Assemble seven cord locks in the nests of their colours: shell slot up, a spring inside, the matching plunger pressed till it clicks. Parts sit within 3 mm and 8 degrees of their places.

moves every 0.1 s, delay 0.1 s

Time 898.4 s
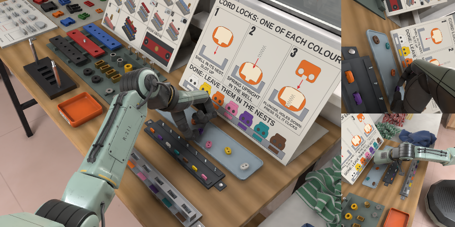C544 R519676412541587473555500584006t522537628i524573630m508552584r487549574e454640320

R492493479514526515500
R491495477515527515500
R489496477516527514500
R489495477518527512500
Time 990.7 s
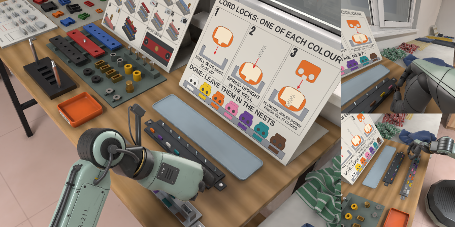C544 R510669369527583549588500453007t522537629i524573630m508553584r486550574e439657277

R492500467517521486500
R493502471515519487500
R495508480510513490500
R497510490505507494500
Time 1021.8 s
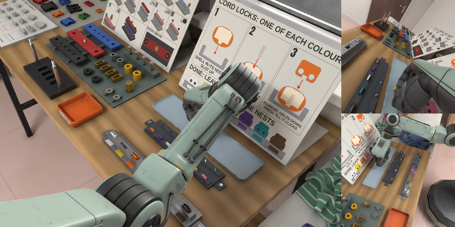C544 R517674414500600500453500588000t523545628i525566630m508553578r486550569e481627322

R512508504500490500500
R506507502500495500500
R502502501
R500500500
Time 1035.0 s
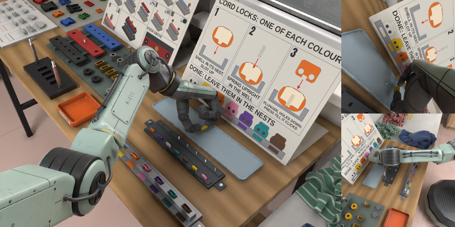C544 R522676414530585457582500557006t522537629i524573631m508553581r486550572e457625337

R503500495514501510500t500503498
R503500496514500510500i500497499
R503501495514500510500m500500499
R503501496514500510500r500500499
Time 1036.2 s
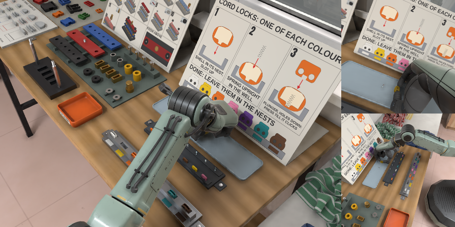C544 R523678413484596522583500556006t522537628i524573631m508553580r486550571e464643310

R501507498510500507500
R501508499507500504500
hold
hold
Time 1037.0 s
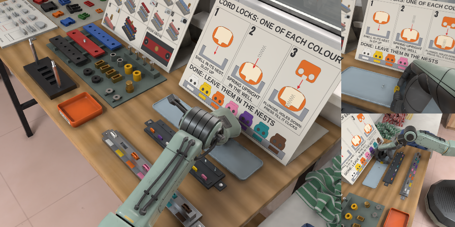C544 R523680413476591535583500556006t522537629i524572631m508553580r486550571e464646304

hold
Rt500498500i500502500
Rt500498500i500502500
Rt500497500i499505500m500500502r500500502
Rt500499500m500500505r500499505
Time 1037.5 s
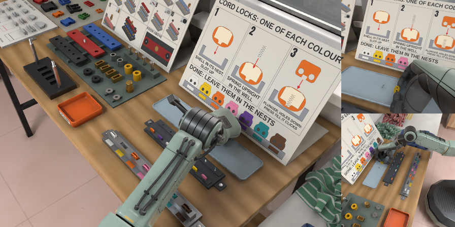C544 R523681413476591535583500556009t522535628i524575631m508553580r486550571e464646304

Rm500500507r500499506
Rm500500506r500499505
hold
Rm500500502r500500502
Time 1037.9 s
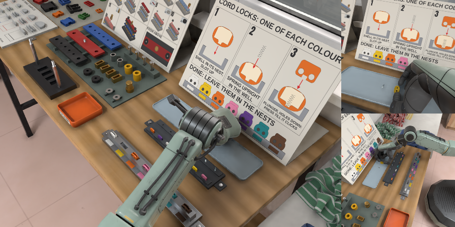C544 R523681413476591535583500556012t522535628i523579631m508553588r486548578e464646304

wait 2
R501492498499502500500
R504486497497506498500
R509487494492513496500
R514491491488520494500
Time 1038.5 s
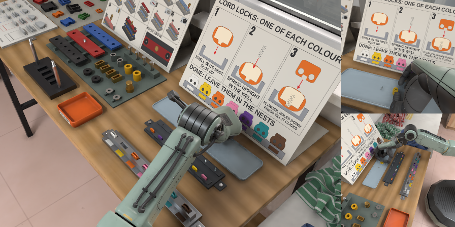C544 R524677412479592534585500553012t522535628i523579631m508553589r486549579e464646305

R517492490486524494500
R518493490484525495500
R519493490483525496500
R518494490484523498500
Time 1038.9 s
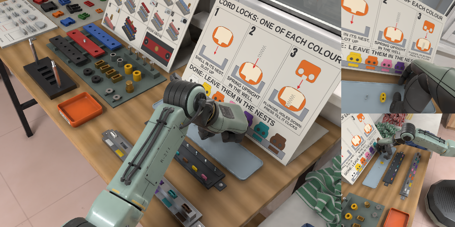C544 R532674407495598520598501522012t522535628i523579631m508553589r486549579e464641313

R515496492487518499500
R511497494490513499500
R505498497495507499500
R501500499498502500500
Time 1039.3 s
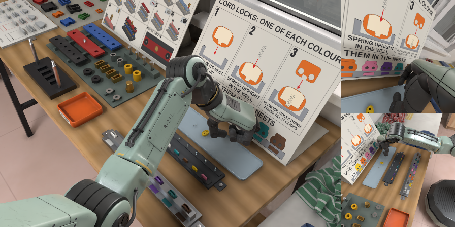C544 R539673403500600502600500494012t522535628i523579631m508553589r486549579e468632325

hold
hold
R496500504495493500500
R490500509489485500500
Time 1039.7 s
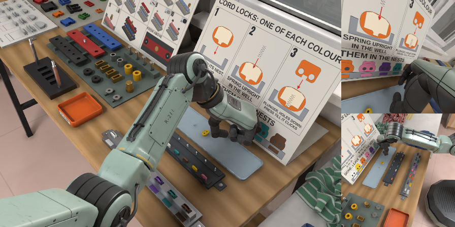C544 R539673402500600500600500492012t522535628i523579631m508553589r486549579e468631326

R485501513485480499500
R482502514483476497500
R481503514482475496500
R481504513483475494500
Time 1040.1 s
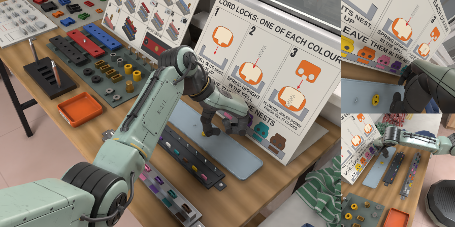C544 R533673406505598479598500521012t522535628i523579631m508553589r486549579e466628330

R480503513483474492500
R480505512485476492500
R485507509489482493500
R490509505493488495500
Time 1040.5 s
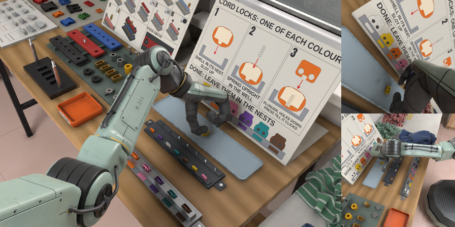C544 R526674411527588461583500556012t522535628i523579631m508553589r486549579e459628333

R495506502497494498500
hold
hold
hold
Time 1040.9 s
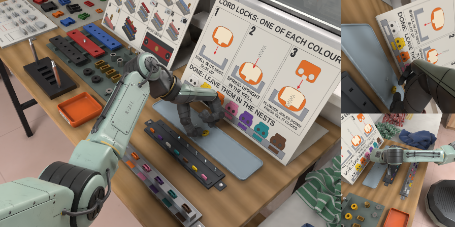C544 R523676413535584458576500565012t522535628i523579631m508553589r486549579e456630332

R500507500
R500512500
R500509500
R500502500
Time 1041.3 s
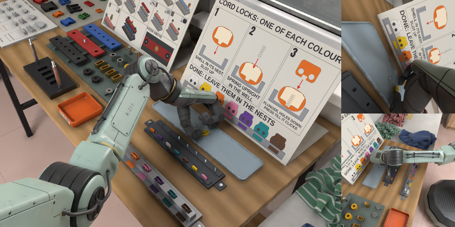C544 R523679413535584458576501565012t522535628i523579631m508553589r486549579e456630332

hold
hold
Rt500501500i500498500
Rt500505500i501495500
hold
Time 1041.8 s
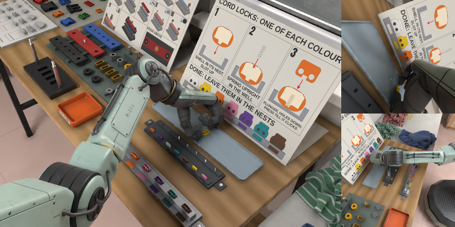C544 R523679413535584459576500565011t522535628i523578631m508553589r486549579e456630332

Ri501495500
Rt500499500i500498500
Rt500498499m500500499r500500499
Ri500499499m500500497r500500497
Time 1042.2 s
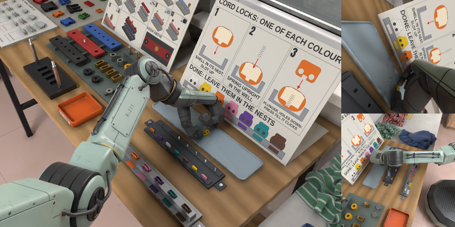C544 R523679413535584459576500565006t522538629i524574631m508553589r486549579e456630332

Rt500501499i500498499m500500496
Rt500501500r500500497
Rm500500498
Rm500500498
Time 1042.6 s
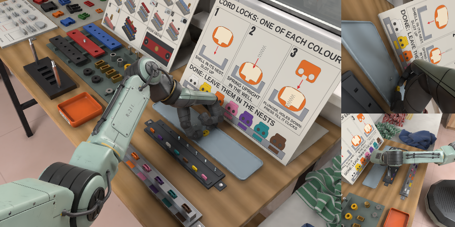C544 R523680413535584459576500565007t522537628i524573630m508553585r486549576e456630332

R500499500r500501499
R499493499501502501500
R495486498504505503500
R487485495511512507500
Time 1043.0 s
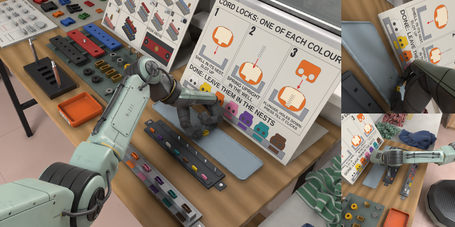C544 R523679413535584458576501564007t522537628i524573630m508553584r486549575e456630332

R479490492517520510500
R475494490520524511500
R474494489521524510500
R473495488522524509500
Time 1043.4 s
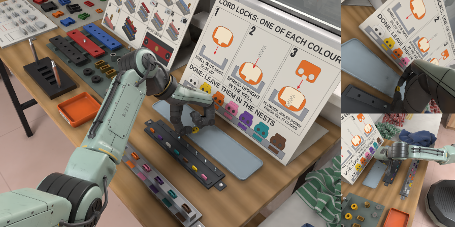C544 R514674410513596474591499542007t522537628i524573630m508553584r486550574e455634328

R472496488523525507500
R471496488523525504500
R470497488524524501500
R469497488524524499500
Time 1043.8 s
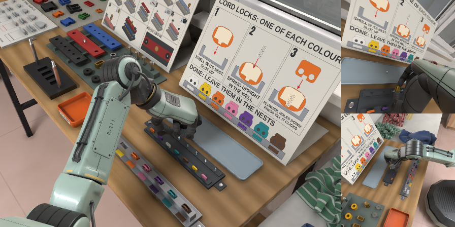C544 R501672406500600507600499506007t522537628i524573630m508553584r486550574e449642317

R469497488523524498500
R469498489522524495500
R470499490521523493500
R470499492520522492500
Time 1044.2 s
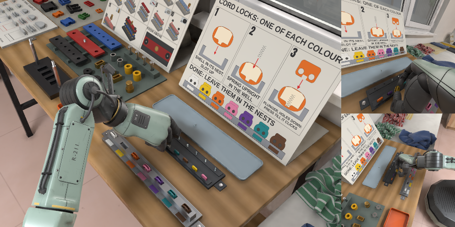C544 R488670402513591540595500470007t522537628i524573630m508553584r486550574e440650305

R470499492519522490500t500502499
R469499492518522488500
R469500494517522486500
R473502495515519487500
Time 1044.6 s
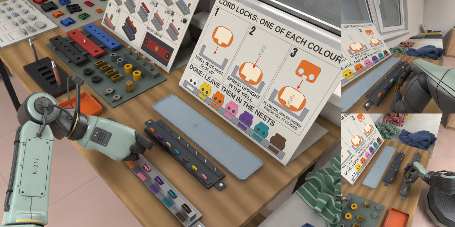C544 R477669399542572555580500440006t522537628i524573630m508553584r486550574e432652300

R481507497510513491500
R489510498505508495500
hold
R499501500
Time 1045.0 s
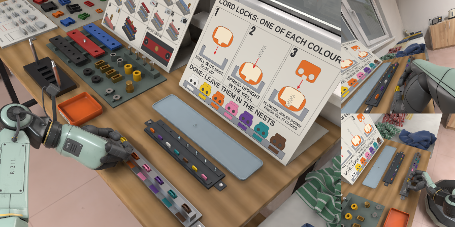C544 R469671397563555554565500424006t522537628i524573630m508553584r486550574e427650304

R500500500500500500500
hold
hold
R500502501
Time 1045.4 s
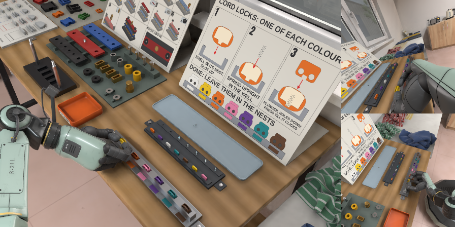C544 R469671397564555554565500424006t522537628i524573630m508553584r486550574e427650304

R500504501
R500505500
R500505500
R501504500
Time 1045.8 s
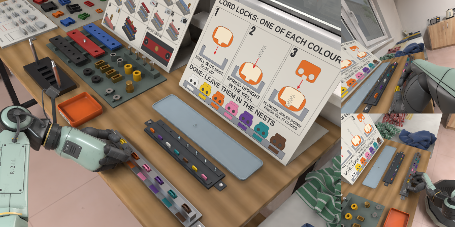C544 R469672398564555554565500424006t522537628i524573630m508553584r486550574e427650305

R501502501
R500501500
R499500499
hold
